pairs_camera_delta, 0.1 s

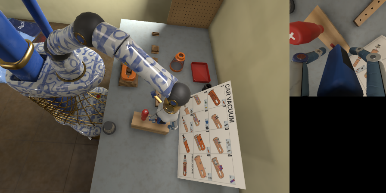R 85 105 686, -8 44 89, 98 -13 15, 69, tips 0 -43 147, 37 21 146, -37 21 146. Base. Camera 1582, 8 -44 -90

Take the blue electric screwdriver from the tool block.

position x=+0 y=+0 z=+0 grip=-6 thumb thumb_x=+0 thumb_y=+6 thumb_z=+0 index index_x=-5 index_y=-3 index_z=+0 middle middle_x=+5 middle_y=-3 middle_z=+0 | base forward=+0 left=+0 turn_left=+0.0
